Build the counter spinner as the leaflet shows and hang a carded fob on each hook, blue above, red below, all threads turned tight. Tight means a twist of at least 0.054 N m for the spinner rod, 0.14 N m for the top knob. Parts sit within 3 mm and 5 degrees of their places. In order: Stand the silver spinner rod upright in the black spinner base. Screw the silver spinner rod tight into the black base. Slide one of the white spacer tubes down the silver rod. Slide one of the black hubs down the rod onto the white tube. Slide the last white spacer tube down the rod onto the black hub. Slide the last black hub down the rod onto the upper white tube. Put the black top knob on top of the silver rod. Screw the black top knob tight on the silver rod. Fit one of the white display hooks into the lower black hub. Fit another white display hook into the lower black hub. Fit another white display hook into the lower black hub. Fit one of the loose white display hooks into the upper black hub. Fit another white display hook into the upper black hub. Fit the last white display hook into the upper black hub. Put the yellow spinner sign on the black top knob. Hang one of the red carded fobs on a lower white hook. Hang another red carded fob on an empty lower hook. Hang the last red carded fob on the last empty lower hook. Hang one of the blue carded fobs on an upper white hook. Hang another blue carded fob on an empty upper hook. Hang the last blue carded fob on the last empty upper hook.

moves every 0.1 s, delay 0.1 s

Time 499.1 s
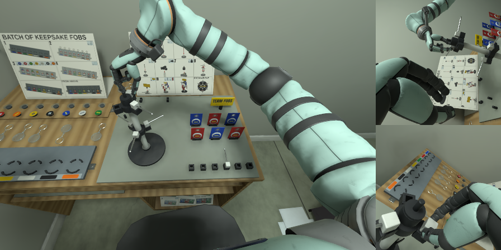C552 R460565332495598482400496506004t515528604i515551606m506538553e550553322 L396558289510580559421543455014t512474605i520447606m506447605e376586207 E490548

Rt503515495i501483493
R501499499
R501499499501498500500
R500499499501496500500
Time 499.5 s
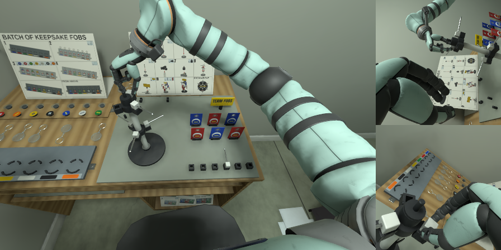C552 R460565332495598483400496506004t516528604i513550605m506538552e549553322 L396558289510580559421543455014t512474605i520447606m506447605e376586207 E490548

hold
hold
Rt500516495
hold
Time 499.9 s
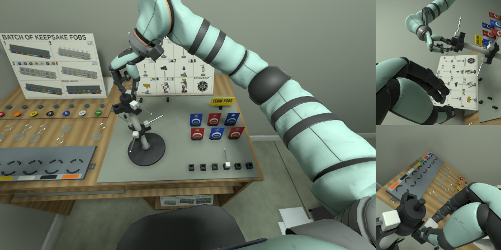C552 R460565332495598483400496502004t516527604i513550605m506538552e549553322 L396558289510580559421543455014t512474605i520447606m506447605e376586207 E490548

R501499499500499500500
R500499499500497500500
R500498499500495500500
R500498499500496500500
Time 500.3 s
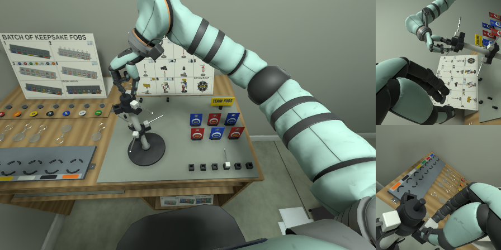C552 R459565332496598483400496498004t516527605i513550605m506538552e548552322 L396558289510580559421543455014t512474605i520447606m506447605e376586207 E490548

hold
Rt500516494
R502498499500500501500
hold
